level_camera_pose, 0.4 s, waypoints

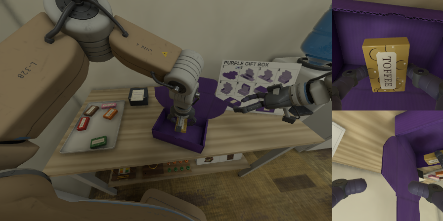R 281 292 324, -45 71 55, -77 0 -63, 50, tips 0 -34 132, 0 33 132. L 71 407 323, 9 96 28, -97 3 22, 44, tips 0 31 146, 0 -30 146. Base. Head 19 45. Camera 517, 0 71 70, 100 0 0
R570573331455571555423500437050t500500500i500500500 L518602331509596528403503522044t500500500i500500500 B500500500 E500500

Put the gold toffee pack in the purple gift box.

Ri500501500 L530612330514596526406504535030t500487497i500520495 E499500
